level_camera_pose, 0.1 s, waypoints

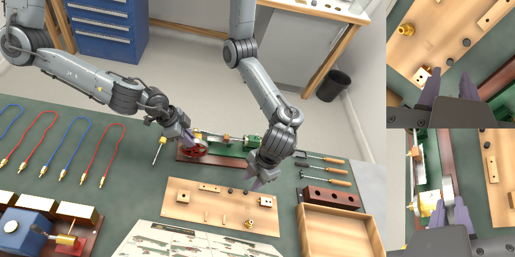R 76 648 444, 59 80 -4, -6 0 -100, 16. L 282 681 321, -1 100 -9, -42 8 90, 32. Base. Camera 768, 10 79 60, 99 -13 0
R519662361559580496494500400016 L571670330499600491458508590032 B500500500

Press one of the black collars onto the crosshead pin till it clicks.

R519662361561579496493500400006 L572675329500600500456500590032
